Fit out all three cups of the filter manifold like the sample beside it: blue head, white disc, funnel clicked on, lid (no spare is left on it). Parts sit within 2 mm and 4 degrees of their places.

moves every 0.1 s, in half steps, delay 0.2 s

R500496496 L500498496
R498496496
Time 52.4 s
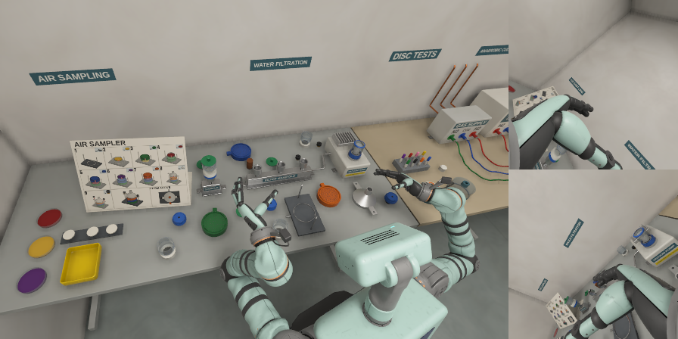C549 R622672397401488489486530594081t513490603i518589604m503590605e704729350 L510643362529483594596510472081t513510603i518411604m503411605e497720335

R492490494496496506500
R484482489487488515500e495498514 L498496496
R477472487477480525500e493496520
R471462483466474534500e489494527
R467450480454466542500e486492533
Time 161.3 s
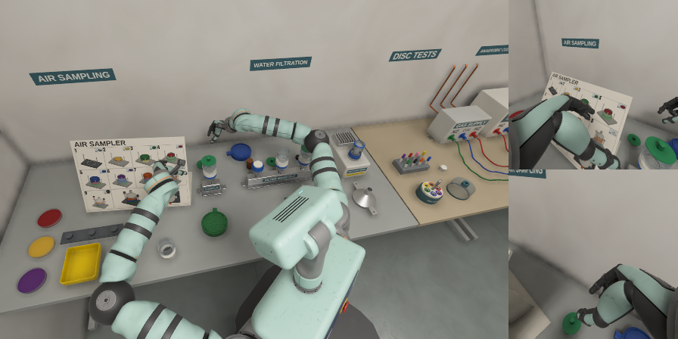C549 R465698469449584480463500593018t513518605i513561605m506537563e568667434 L441680407537567565587500451074t513504605i517418605m504418605e432665295

hold
hold
R502520508500502500500
R501550522500504500500
R501574528500506500500e482530503
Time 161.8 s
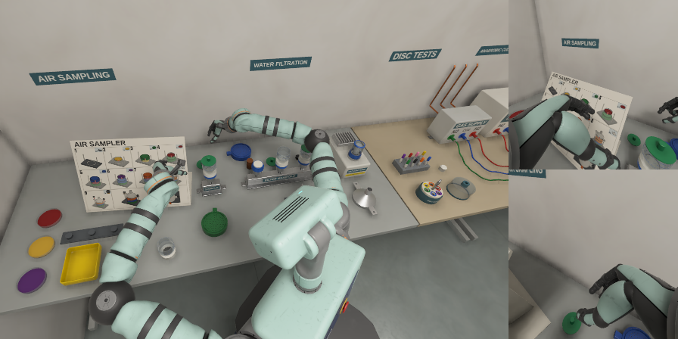C549 R465701470449584480464500593018t513518605i513561605m506537563e568668434 L441679407537567565587500451074t513504605i517418605m504418605e432665295

R501588528500506498500
R501590522500506500500
R501584516502508500500
R502566508502506500500
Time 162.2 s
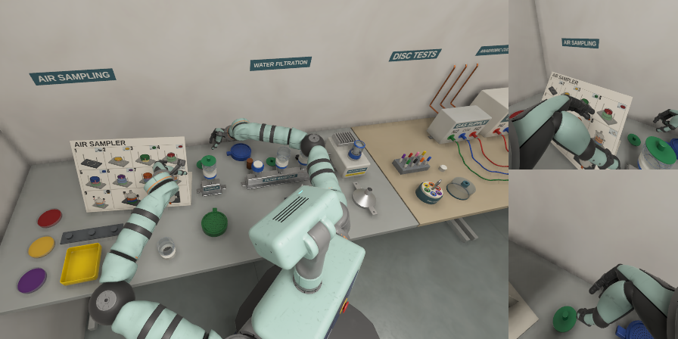C549 R465720477448584482468501595018t513518605i513561605m506537563e565675435 L441680407537567565587500451074t513504605i517418605m504418605e432665295

R502546504500504500500
R502522500
hold
hold
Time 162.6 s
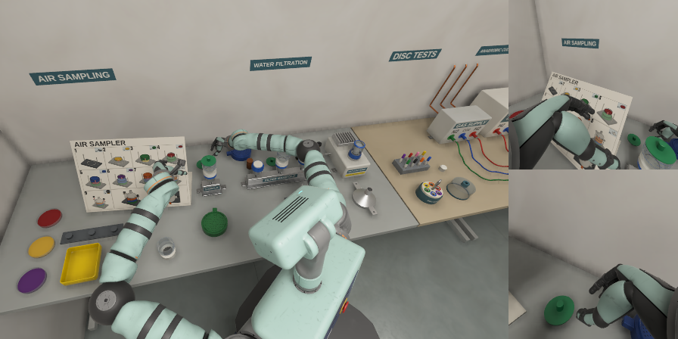C549 R465731479448584484471501596018t513518605i513561605m506537563e563681435 L441680407537567565587500451074t513504605i517418605m504418605e432665295

hold
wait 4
R482512491502500500500
R465528484
R461534484
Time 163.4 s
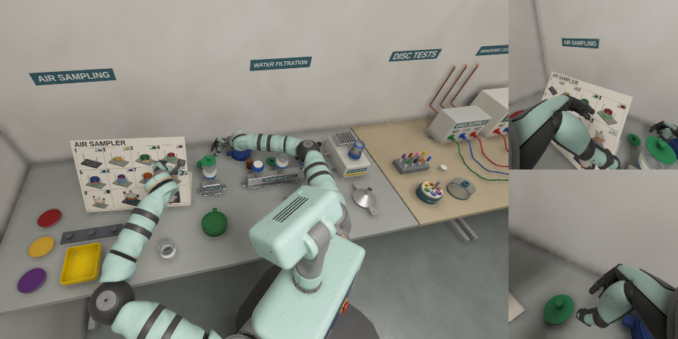C549 R465732479448584484471500596018t513518605i513561605m506537563e562682435 L441680407537567565587500451074t513504605i517418605m504418605e432665295

R463534484
R469530486
R477524489t500503500i500497500
R484516491t500505500i500495500
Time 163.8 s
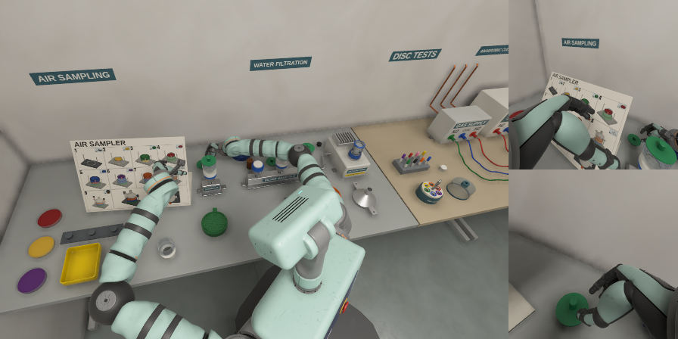C549 R456740476448584484471500596018t513518605i513561605m506537563e553688433 L441680407537567565587500451074t513504605i517418605m504418605e432665295

R490508492t500505500i500495500
R494502494t500505500i500494500
Rt500504500i500494500
Rt500504500i500494500
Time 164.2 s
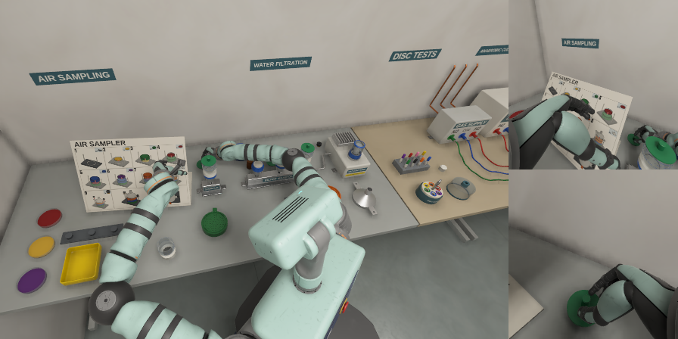C549 R452744475448584484471500596012t513523605i513556605m506537563e550690432 L441679407537567565587500451074t513504605i517418605m504418605e432665295

Rt500504500i501494500
Rt500505500i501494500
Rt500502499i501497499
Rt500507498i501492497m500500498
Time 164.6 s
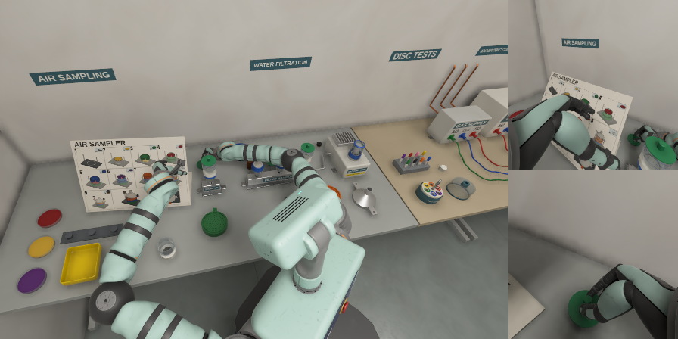C549 R452744475448584484471500596005t513526605i513550606m506537563e550690431 L441680407537567565587500451074t513504605i517418605m504418605e432665295

Rt501512496i502488495m500500497
Rt501514495i502487495
Rt502515495i502487495m500500497
R502492496m500500497
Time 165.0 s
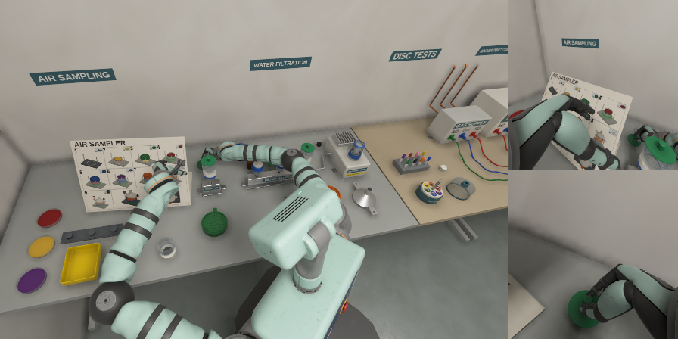C549 R452744475448584484471500596003t513527604i514548605m506537560e550690431 L441680407537567565587500451074t513504605i517418605m504418605e432665295

R502472496t502513496
R502448496m500500497e500472502
R504422492500502500500e506458504
R509404486500504500500e514452507
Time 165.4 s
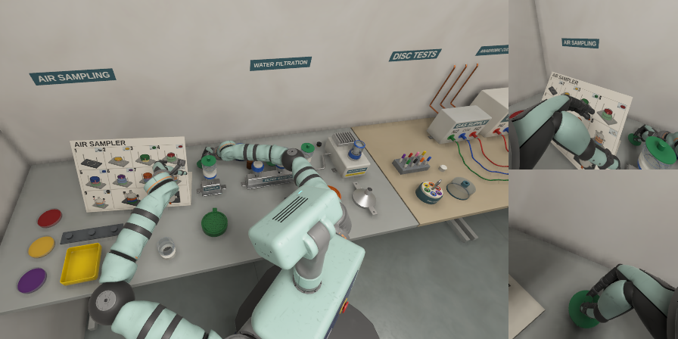C549 R452740475448584484471500596003t513528604i513548605m506537557e551687432 L441680407537567565587500451074t513504605i517418605m504418605e432665295

R519398479500504500500m500500498
R529400471500504500500
R532404469
R529414471500502500500m500501498
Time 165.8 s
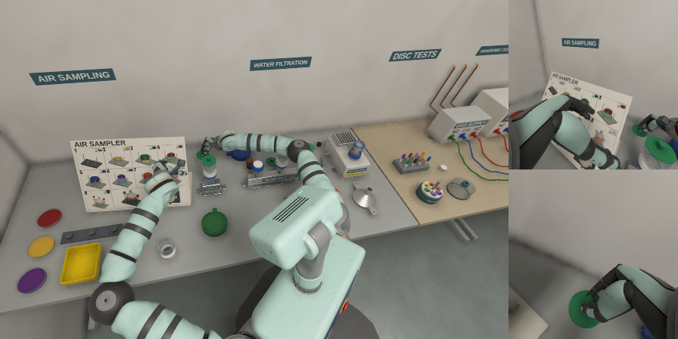C549 R455720472447584486474500597003t513528604i513548605m506537555e558675434 L441680407537567565587500451074t513504605i517418605m504418605e432665295

R523432475
R517452481
R509472488
hold
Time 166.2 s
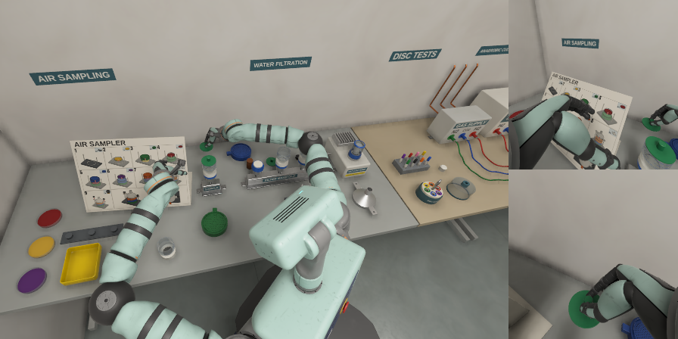C549 R461704467447584487475499597003t513528604i513548605m506538553e564668434 L441679407537567565587500451074t513504605i517418605m504418605e432665295

hold
hold
hold
R500496496500502500500 B496495500
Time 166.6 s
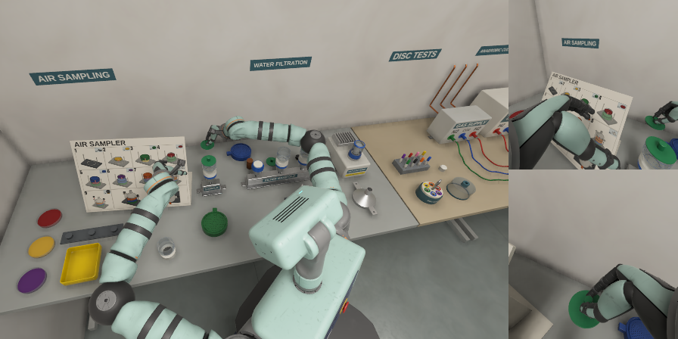C549 R462702466447584487475500597003t513528604i513548605m506538553e565668434 L441680407537567565587500451074t513504605i517418605m504418605e432665295

B489486499
R508494498500500500500 B481477499
B474468499
B468461498
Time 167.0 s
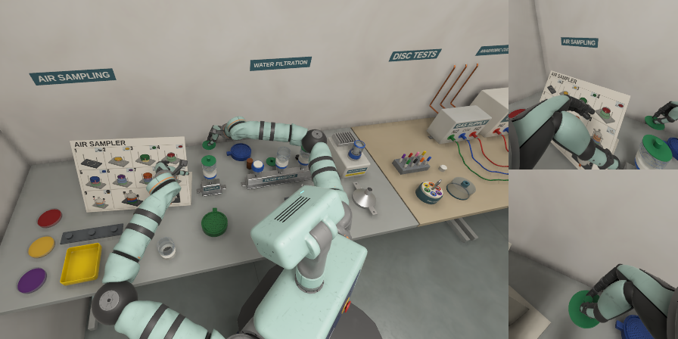C549 R467703467448584487476500597003t513528604i513548605m506538553e572667436 L447680409537566565587499451074t513504605i517418605m504418605e439665297

B463456498
B461453498
R498498498 B461452498
B461453498
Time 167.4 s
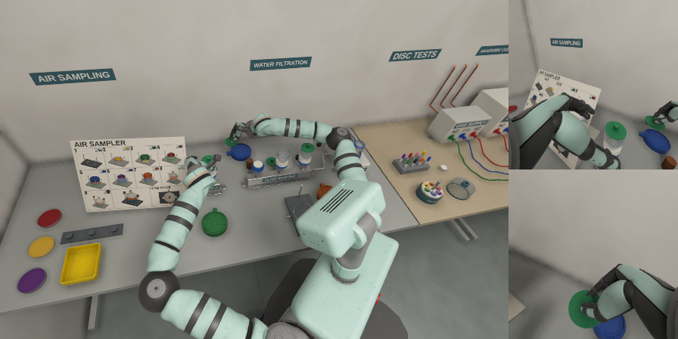C549 R494702474447584488477500597003t513528604i513548605m506538553e597667441 L473679415537567565587500450074t513504605i517418605m504418605e463665303

B463456498
B468461498
B473467498
B480475499
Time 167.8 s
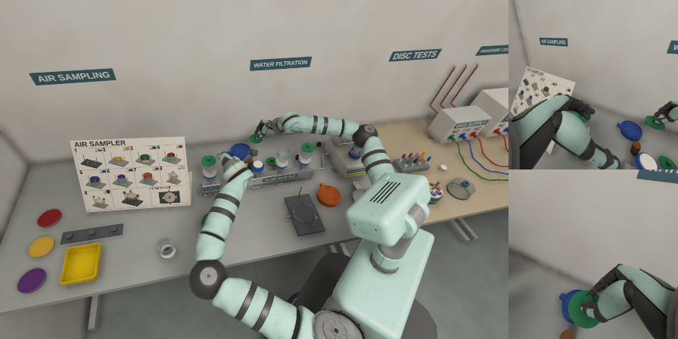C549 R521702480447584488477500597003t513528604i513548605m506538553e622668447 L499679422537567564586500450074t513504605i517418605m504418605e488665309

B487485500
B495494500
hold
hold
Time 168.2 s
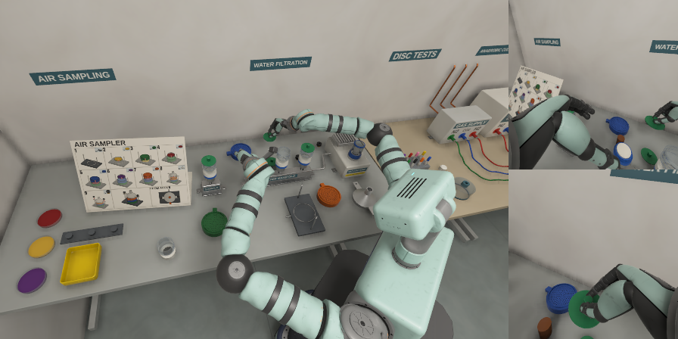C549 R530702483447584488477500597003t513528604i513548605m506538553e631668449 L509679424537567564586500450074t513504605i517418605m504418605e497665311

hold
hold
hold
Rt503514495
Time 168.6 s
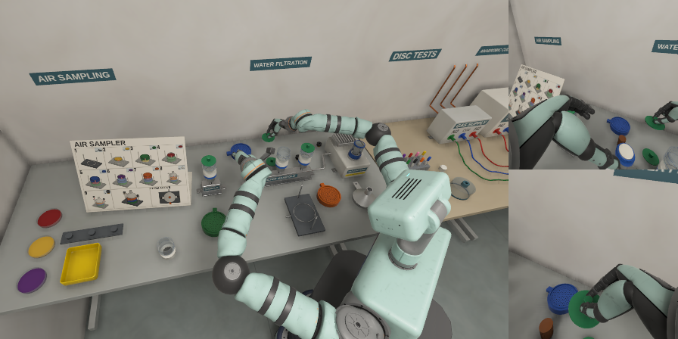C549 R529702483447584488478500597003t513528604i513548605m506538553e632667449 L508680424538567564586500450074t513504605i517418605m504418605e497665312

hold
hold
R508486494500486500500 L483506479500498500500
R520474493500472500500 L466516460
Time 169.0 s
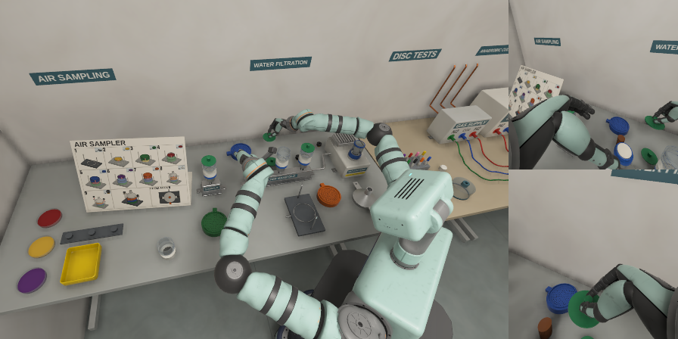C549 R529702483447584488477500597003t514528604i513549605m506538553e632668449 L508680424538567564586500450074t513504605i517418605m504418605e497665312

R520468493500466500500 L453524444500496500500
R518466493500466500500 L441530435500494500500
R516468493500466500500 L435534433500494500500
R516468495500466500500 L433534431500494500500
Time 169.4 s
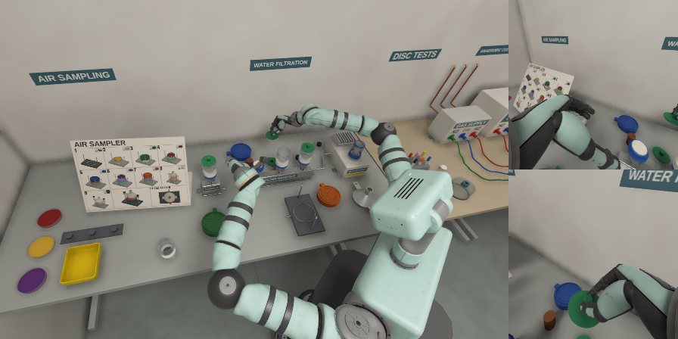C549 R534697481451584476455500589003t514528604i513549605m506538553e637667449 L498685413535567566588500453074t513504605i517418605m504418605e492669300

R520472495500466500500 L435534433500494500500
R524474491500468500500 L437532433500496500500
R526476491500468500500 L437532433500496500500e497514438
R526480491500466500500t500513496 L437534431500494500500e501508442
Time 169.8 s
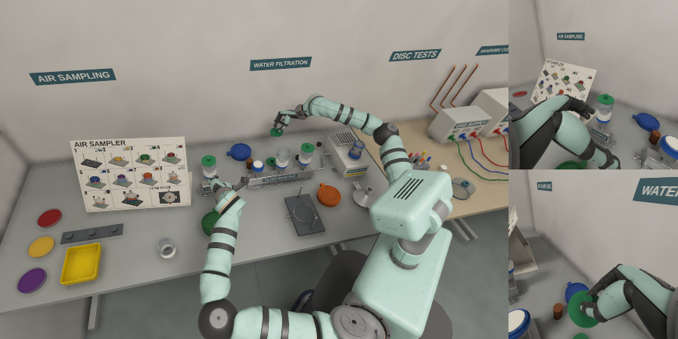C549 R538691480459584464434500575003t514528604i513549605m506538553e639667449 L483693399533567567590500456074t513504605i517418605m504418605e490674285

R529484489500466500500 L437534433498494500500
R529488489500466500500 L437532433498494500500
R531498489500466500500 L437534433500494500500
R529502489500468500500 L435534433500494500500
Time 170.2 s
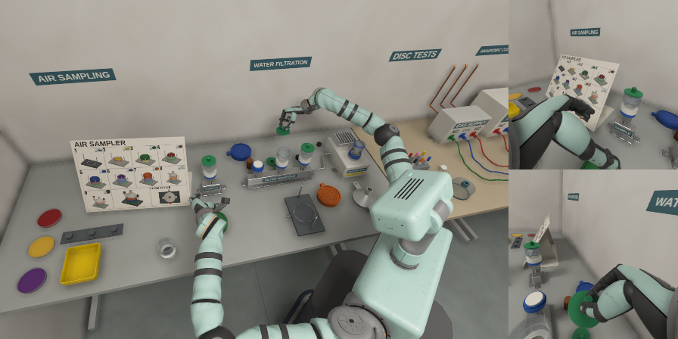C549 R544688478470584455417500556003t513528604i513548605m506538553e640669449 L468701384530567568592500460074t513504605i517418605m504418605e491676271

R524506491500472498500 L437532435500494500500
R518506491500476498500 L437532435500494500500
R512502495500486500500 L437534433500494500500
L437532433500494500500
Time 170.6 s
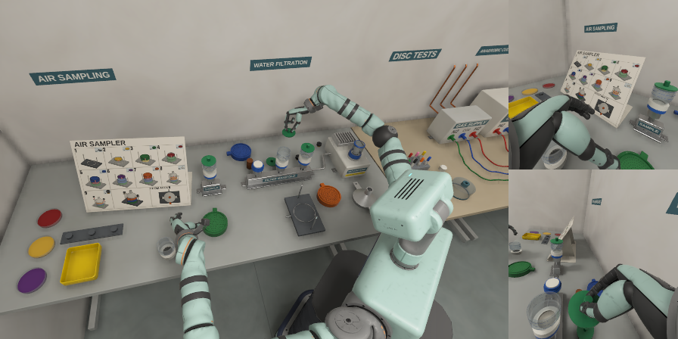C549 R550690476480584449407500536003t513528604i513548605m506538553e639671450 L453710370527567569593500464074t513504605i517418605m504418605e492678262

L437532433500494500500
L437532435500494502500
L443530439500494502500
L449528445
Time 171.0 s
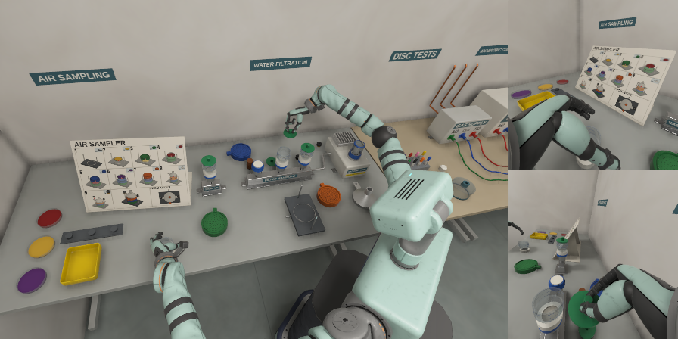C549 R550690476481584449406500534003t513528604i513548605m506538553e638671450 L439717355524567571595500468074t513504605i517418605m504418605e494683257

R502498498 L456524454500496500500
L464518460
L481508477
L496500492
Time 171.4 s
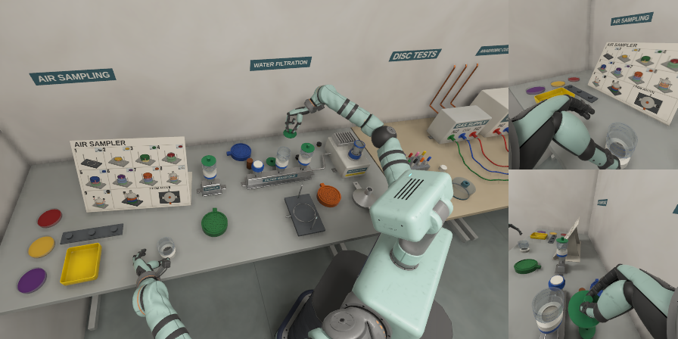C549 R550690476481584449406500535003t513528604i513548605m506538553e639671450 L428723345522566571596500471074t513504605i517418605m504418605e495689256

hold
hold
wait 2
R502498498 L502496500
L502496502
